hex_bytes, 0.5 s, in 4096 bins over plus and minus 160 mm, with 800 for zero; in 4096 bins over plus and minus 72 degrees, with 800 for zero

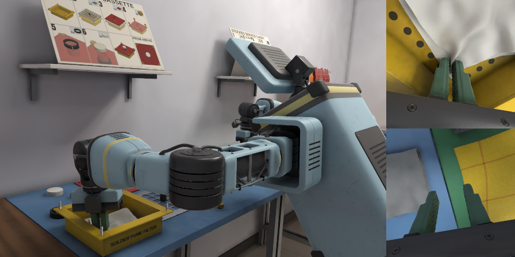R 251 327 1394, 1 100 1, 67 -1 74, 35. L -209 387 735, 10 100 -1, 99 -10 -3, 7. Base. Camera 410, 1 15 99, 100 -4 0

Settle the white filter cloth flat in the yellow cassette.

800800800800800800AE18038057CC800800800DDA800800800
